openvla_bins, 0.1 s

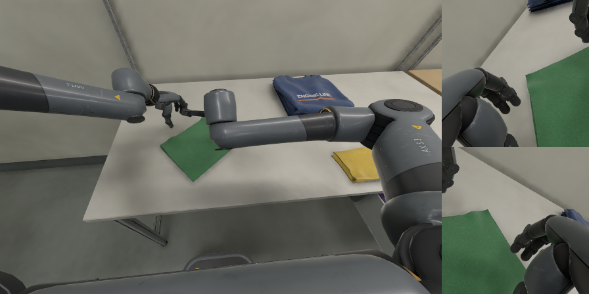R -2 -67 599, -4 57 82, 23 -79 56, 63, tips 17 7 123, 27 86 124, 6 87 124, -16 86 121. L -168 -113 638, 6 60 79, -47 72 -51, 63, tips 17 -7 124, 27 -86 124, 6 -87 125, -16 -86 121. Base. Head -5 52. Camera 1365, 0 -61 -79

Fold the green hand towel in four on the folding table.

126 134 128 129 134 136 166 128 128 128 128 128 128 128 128 128 128 128 128 131 130 131 128 134 137 166 128 128 128 128 128 128 128 128 128 128 128 128 128 128 128 128 128
